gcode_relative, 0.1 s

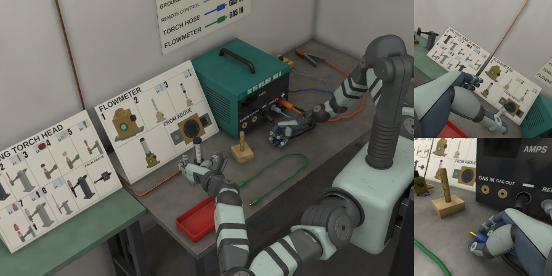R 533 -251 13, 6 70 -71, 100 -6 3, 14, tips 13 20 104, 13 58 105, 5 37 63, -9 33 56. L 490 201 296, 51 -83 -23, -83 -54 12, 81, tips 13 10 103, 18 -89 104, 3 -89 105, -11 -90 102. Base. Camera -298 1012 1322, 52 -56 -65, -76 -65 -6

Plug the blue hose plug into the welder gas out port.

T1 G91 G1 X-0.5 Y-5.1 Z-0.1 A0.0 B0.0 C0.0 S14.0
M100 (base) 0.0 0.1 0.0
